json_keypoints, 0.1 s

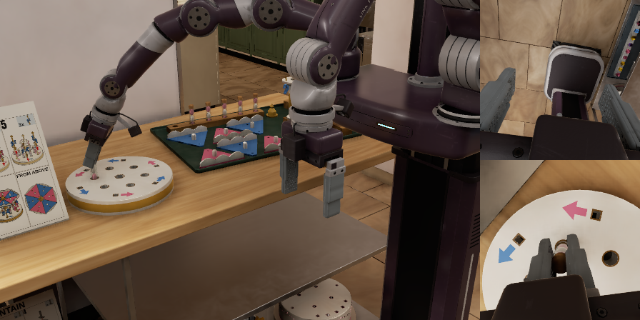R 564 -551 891, 31 -24 -92, -59 -81 1, 17. L 440 167 1043, 0 0 -100, 0 -100 0, 94. Base. Camera 990 784 1466, -51 -76 -40, -82 57 -2
{"right": {"points": [526.9, -522.1, 1001.6, 575.2, -536.1, 891.1, 553.4, -565.8, 891.5]}, "left": {"points": [439.8, 167.1, 1163.3, 439.6, 110.3, 1043.2, 439.6, 224.3, 1043.4]}, "base": [0.0, 0.0, 0.000]}

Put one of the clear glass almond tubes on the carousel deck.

{"right": {"points": [526.9, -522.5, 996.3, 573.1, -539.5, 885.8, 555.7, -563.1, 886.1]}, "left": {"points": [439.6, 167.1, 1163.3, 439.5, 110.2, 1043.3, 439.5, 224.2, 1043.4]}}
